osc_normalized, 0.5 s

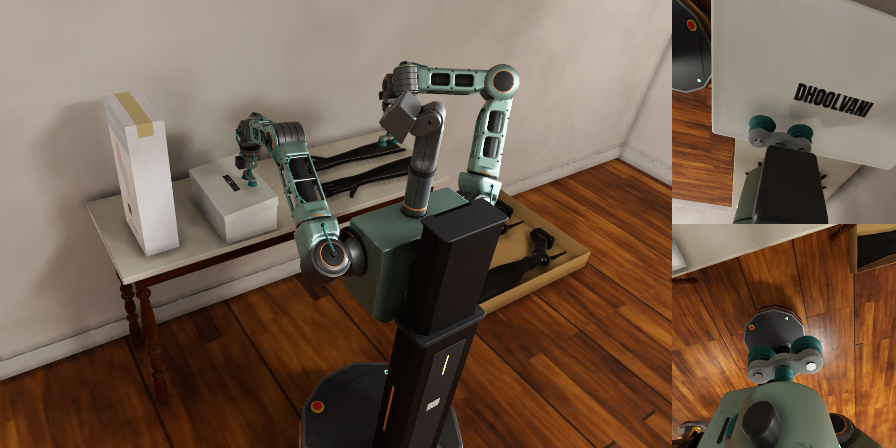R 409 -192 1111, 0 0 -100, 0 -100 0, 40. L 690 158 901, -1 5 -100, 100 0 -1, 40. Camera -766 832 1942, 65 -47 -60, -54 -84 8

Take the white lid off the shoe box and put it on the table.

[0.000, 0.000, 0.000, 0.000, 0.000, 0.000, -1.00, -0.033, 0.180, -0.004, -0.062, 0.005, -0.002, -1.00]
